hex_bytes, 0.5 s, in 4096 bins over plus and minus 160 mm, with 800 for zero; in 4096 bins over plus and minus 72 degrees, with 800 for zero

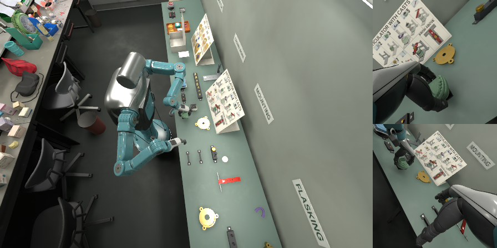R -102 999 326, 0 100 0, 87 0 50, 96, tips 15 -12 123, 21 106 124, 4 106 125. L -49 1115 635, -1 100 0, -99 -1 -15, 52, tips 15 -11 124, 21 -77 125, 4 -79 125. Base. Camera 1168, -3 90 44, 100 3 0

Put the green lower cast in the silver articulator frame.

8008008008008008000008008008008008008008008008004765135568008008009C7800800800800800800800800800800800800
